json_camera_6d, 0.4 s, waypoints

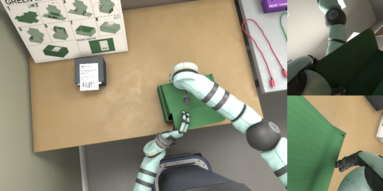R 165 -54 909, 62 11 77, -74 -26 63, 81, tips 13 -10 103, 18 87 105, 3 89 106. L 146 69 853, 28 -96 3, -42 -10 90, 5, tips 16 -35 102, 18 -57 106, 3 -49 106. Base. Camera 1810, 0 -20 -98
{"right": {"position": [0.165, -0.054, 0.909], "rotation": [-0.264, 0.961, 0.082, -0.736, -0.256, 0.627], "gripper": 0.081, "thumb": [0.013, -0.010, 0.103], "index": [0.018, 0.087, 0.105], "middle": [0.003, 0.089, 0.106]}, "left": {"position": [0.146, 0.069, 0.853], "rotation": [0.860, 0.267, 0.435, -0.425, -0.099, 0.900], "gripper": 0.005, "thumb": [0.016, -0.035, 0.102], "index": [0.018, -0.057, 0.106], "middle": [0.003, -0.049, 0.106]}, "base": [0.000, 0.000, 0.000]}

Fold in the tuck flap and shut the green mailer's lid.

{"right": {"position": [0.164, -0.050, 0.909], "rotation": [-0.248, 0.967, 0.063, -0.743, -0.232, 0.627], "gripper": 0.080, "thumb": [0.013, -0.010, 0.103], "index": [0.026, 0.076, 0.107], "middle": [0.003, 0.089, 0.106]}, "left": {"position": [0.146, 0.064, 0.855], "rotation": [0.859, 0.268, 0.435, -0.426, -0.096, 0.900], "gripper": 0.031, "thumb": [0.013, -0.020, 0.104], "index": [0.018, -0.063, 0.105], "middle": [0.004, -0.065, 0.103]}, "base": [0.000, 0.000, 0.000]}
